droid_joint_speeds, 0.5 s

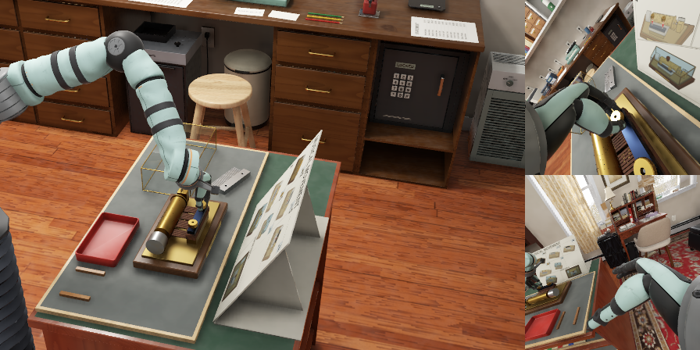R joints 14 55 2 136 -119 61 -125, 412 -135 1013, -5 91 -41, 99 1 -11, 81, tips 13 -10 103, 18 89 104, 3 90 105. L joints 120 66 -141 90 126 -93 175, 492 465 899, 0 0 -100, 39 -92 0, 15, tips 13 -24 104, 18 -52 106, 4 -53 105. Torso joints 209. Base. Camera 1328 -485 1894, -46 67 -58, 81 59 4

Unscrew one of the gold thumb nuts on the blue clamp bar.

[0.01, 0.00, -0.01, -0.01, 0.00, 0.00, 0.00, 0.00, 0.000, 0.000, 0.000, 0.000, 0.000, 0.000, 0.000, 0.000, 0.000, -0.42, 0.83, 0.76, 0.74, -1.56, 0.43, -1.37, 0.71, 0.001, 0.025, 0.004, 0.001, -0.027, 0.006, 0.000, -0.017, 0.004, 0.000, 0.000, 0.000, -0.002]
